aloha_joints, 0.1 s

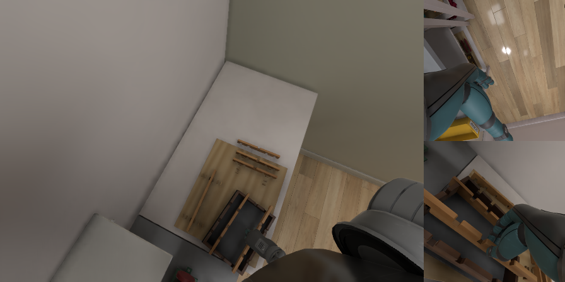R joints -52 30 -46 111 -69 -47 69, 45 -126 100, 4 -20 -98, 95 32 -3, 6, tips 15 35 125, 23 56 125, 6 57 125, -10 42 58. L joints -53 16 -68 87 -33 -92 43, -337 129 158, -62 72 -32, -32 13 94, 96, tips 15 12 123, 21 -106 124, 4 -106 125, -13 -107 122. Torso joints 682. Base. Head -35 69. Camera 206 -32 970, 30 -21 -93, -57 -82 0
[-0.932, 0.282, -1.188, 1.525, -0.577, -1.609, 0.753, 1.00, 0.015, 0.012, 0.123, 0.021, -0.106, 0.124, 0.004, -0.106, 0.125, -0.013, -0.107, 0.122, -0.899, 0.530, -0.796, 1.936, -1.204, -0.823, 1.202, 0.07, 0.015, 0.035, 0.125, 0.023, 0.056, 0.125, 0.006, 0.057, 0.125, -0.010, 0.042, 0.058, 0.682, 0.000, 0.000, 0.000, -0.607, 1.197]

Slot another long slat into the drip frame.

[-0.932, 0.282, -1.188, 1.526, -0.577, -1.609, 0.753, 1.00, 0.015, 0.012, 0.123, 0.021, -0.106, 0.124, 0.004, -0.106, 0.125, -0.013, -0.107, 0.122, -0.893, 0.525, -0.793, 1.939, -1.188, -0.817, 1.199, 0.00, 0.016, 0.043, 0.123, 0.023, 0.053, 0.125, 0.006, 0.053, 0.124, -0.010, 0.042, 0.058, 0.682, 0.000, 0.000, 0.000, -0.605, 1.197]
